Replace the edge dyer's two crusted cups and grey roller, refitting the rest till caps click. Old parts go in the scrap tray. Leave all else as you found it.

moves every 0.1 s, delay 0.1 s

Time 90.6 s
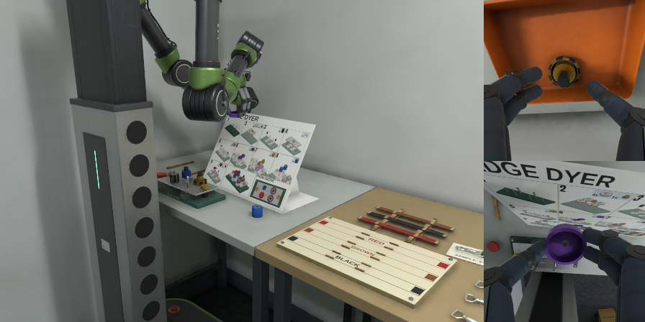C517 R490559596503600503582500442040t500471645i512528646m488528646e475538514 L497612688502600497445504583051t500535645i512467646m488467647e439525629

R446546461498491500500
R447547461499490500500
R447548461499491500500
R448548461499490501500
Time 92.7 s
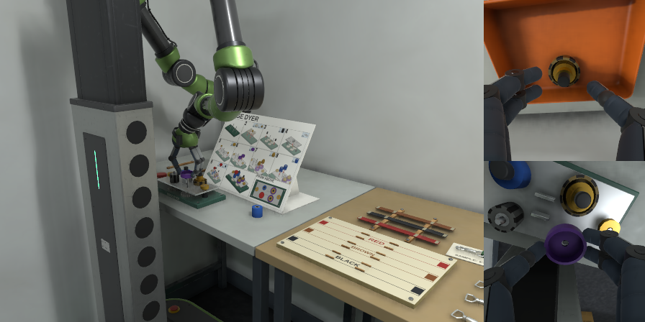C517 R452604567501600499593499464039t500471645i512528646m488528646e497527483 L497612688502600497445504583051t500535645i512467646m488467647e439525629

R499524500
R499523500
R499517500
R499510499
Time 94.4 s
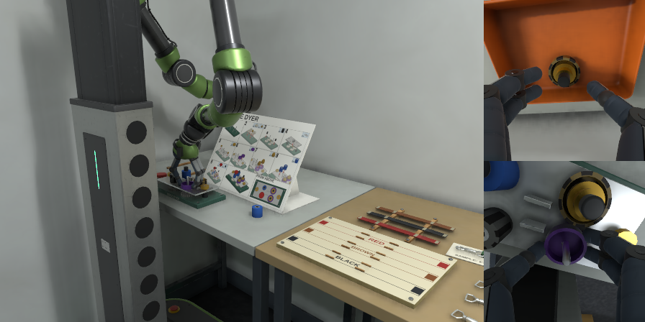C517 R452613567501600499593498464040t500471645i512528646m488528646e496528485 L497612688502600497445504583051t500535645i512467646m488467647e439525629

R499499499t500497500i500503500m500503500 L475493474497479498500
R499493499t500496500i500504500m500504500 L466492464496471497500
R500485500m500503500 L459493457496465496500
R507475501501504500500 L455497452496461495500
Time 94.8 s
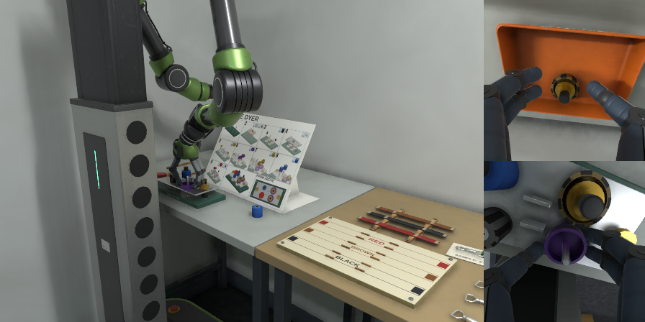C517 R452613567501600499593499464046t500468645i512531647m488531647e496528485 L491610681505600495428508569051t500535645i512467646m488467647e431530624

R516468503502509500500t500498500 L454501450496459494500
R533464506505517500500i500501500 L455505449496458494500
R547462509507524501500 L456508449497458494500
R558462511508530500500 L457509449498459494500
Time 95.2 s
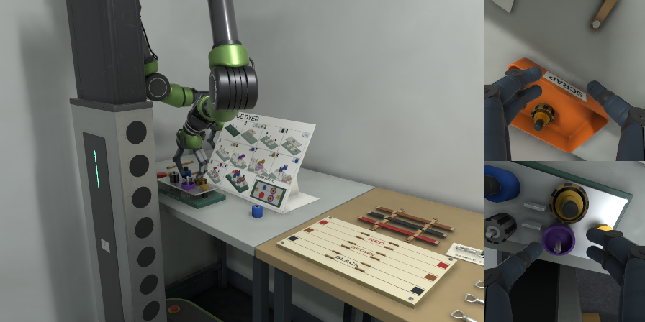C517 R457603568501600501590500456050t500466645i512533646m488533647e492525479 L476610664515599496406516529051t500535645i512467646m488467647e415537612

R563462512509533500500 L459509449499459494500
R566462512510535498500 L461506449499459495500
R567462512510536497500 L463503449499458496500
R568461512510536496500 L466498448499458498500
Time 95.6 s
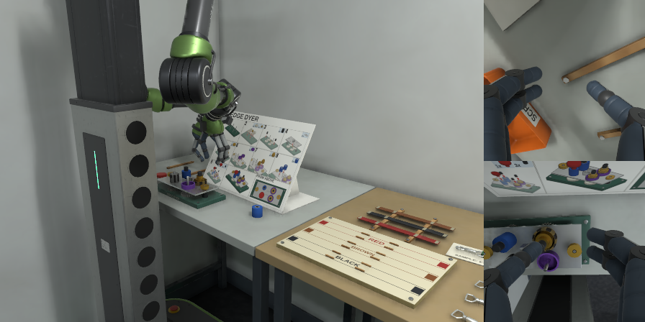C517 R477590573502599511568507427051t500465645i512533646m488533647e464520472 L463613647522597504404523482051t500535645i512467646m488467647e397539600

R568462511509536495500 L470493448499458499500
R563465509509533495500 L477484446498458501500
R555470508507528494500 L484477443497458502500
R540477506505521495500 L495470439495459503500
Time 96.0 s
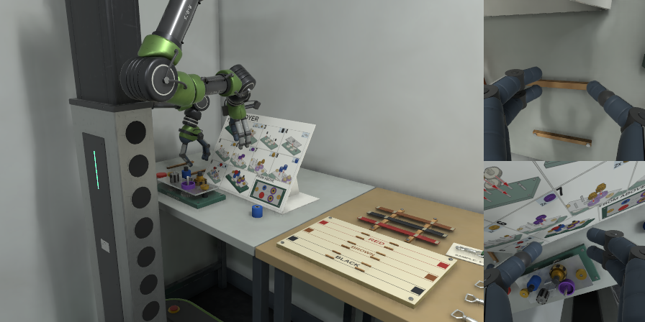C517 R499578577512597519533514407051t500465645i512533646m488533647e445520483 L453611629520597514425524439051t500535645i512467646m488467647e381537591

R527484505503514496500 L506467435494461504500
R515491502502508498500 L515469431492465505500
L520474429490468505500
L521483427490471504500
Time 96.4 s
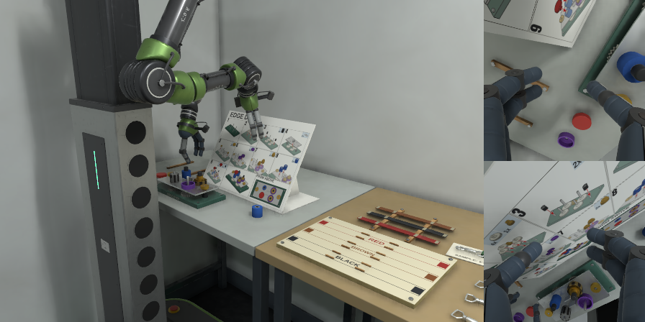C517 R511571579520596521515518403051t500465645i512533646m488533647e443522487 L453600608509598516459518410051t500535645i512467646m488467647e372535595

L520491428490473503500
L517500437491477502500
L513508449492482501500
L509513468495489500500
